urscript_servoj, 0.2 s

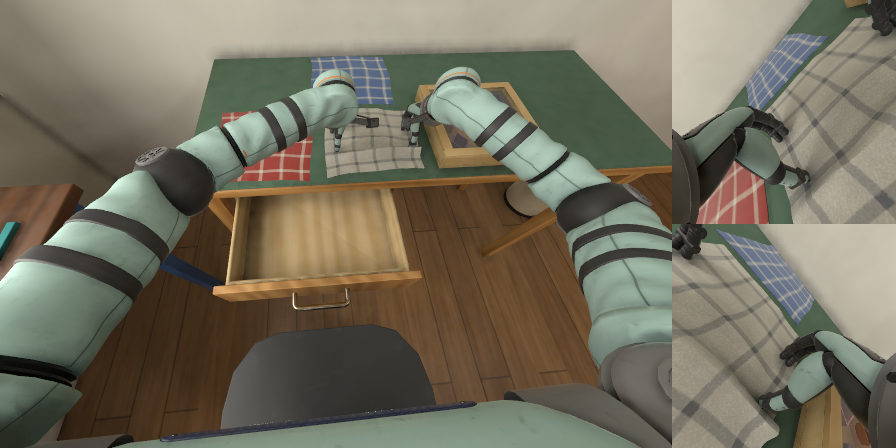R joints 61 52 -40 86 66 -81 64, 656 -250 812, 0 0 -100, 100 0 0, 54, tips 13 3 104, 18 72 105, 3 69 105. L joints 87 12 -61 57 61 -85 88, 659 -57 812, 0 0 -100, -100 1 0, 54, tips 13 -5 104, 18 -72 105, 4 -70 105. Torso joints 163. Base. Head -5 50. Camera 183 -8 1256, 45 -6 -89, -9 -100 2
servoj([1.0660, 0.8993, -0.7003, 1.5076, 1.1585, -1.4076, 1.1207]) # right
rq_move(83) # right
set_thumb([0.013, 0.003, 0.104]) # right
set_index([0.018, 0.072, 0.105]) # right
set_middle([0.003, 0.069, 0.105]) # right
servoj([1.5210, 0.2170, -1.0729, 0.9917, 1.0593, -1.4881, 1.5425]) # left
rq_move(86) # left
set_thumb([0.013, -0.005, 0.104]) # left
set_index([0.018, -0.072, 0.105]) # left
set_middle([0.004, -0.070, 0.105]) # left
set_torso([0.163])
set_base([0.000, 0.000, 0.0000])
set_head([-0.0877, 0.8716])

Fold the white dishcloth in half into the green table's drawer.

servoj([1.0681, 0.8931, -0.7033, 1.4955, 1.1597, -1.4065, 1.1161]) # right
rq_move(130) # right
set_thumb([0.013, 0.018, 0.104]) # right
set_index([0.018, 0.063, 0.105]) # right
set_middle([0.003, 0.066, 0.105]) # right
servoj([1.5210, 0.2116, -1.0737, 0.9763, 1.0597, -1.4791, 1.5328]) # left
rq_move(153) # left
set_thumb([0.013, -0.023, 0.103]) # left
set_index([0.017, -0.060, 0.104]) # left
set_middle([0.004, -0.065, 0.104]) # left
set_base([0.000, 0.000, 0.0001])
